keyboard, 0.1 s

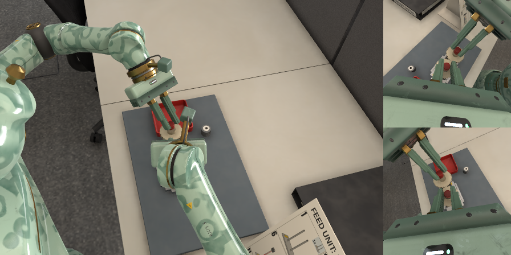R -12 686 447, -6 70 71, 100 0 8, 17. L -29 681 502, 47 70 -53, -75 1 -66, 17. Camera 866, 3 81 58, 100 -3 0

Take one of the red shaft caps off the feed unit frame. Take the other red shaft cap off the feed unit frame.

R> x17 L> x17
